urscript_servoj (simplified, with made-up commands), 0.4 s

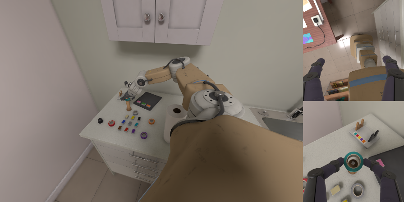R joints 88 66 -110 86 -33 -28 -145, 537 -553 125, 64 -27 -72, -40 -92 0, 38, tips 0 -28 146, 0 27 146. L joints 158 13 -116 95 -83 65 -110, 303 166 456, 0 0 -100, 0 -100 0, 126, tips 0 75 146, 0 -74 147. Torso joints 639. Base. Head -61 38. Camera 58 -78 611, 38 -68 -62, -87 -49 0
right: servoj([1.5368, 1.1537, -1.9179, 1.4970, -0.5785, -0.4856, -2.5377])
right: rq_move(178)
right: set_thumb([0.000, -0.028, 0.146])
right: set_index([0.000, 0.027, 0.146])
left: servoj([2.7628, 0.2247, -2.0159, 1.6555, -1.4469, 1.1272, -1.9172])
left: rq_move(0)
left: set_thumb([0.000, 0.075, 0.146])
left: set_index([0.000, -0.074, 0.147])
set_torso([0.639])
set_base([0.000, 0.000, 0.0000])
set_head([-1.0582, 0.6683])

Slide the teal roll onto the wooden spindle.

right: servoj([1.5046, 1.1426, -1.9273, 1.4793, -0.5360, -0.4863, -2.5455])
right: rq_move(208)
right: set_thumb([0.000, -0.018, 0.143])
right: set_index([0.000, 0.013, 0.142])
left: servoj([2.7618, 0.2245, -2.0180, 1.6540, -1.4467, 1.1271, -1.9192])
set_base([0.000, 0.000, 0.0004])
set_head([-1.0556, 0.6681])
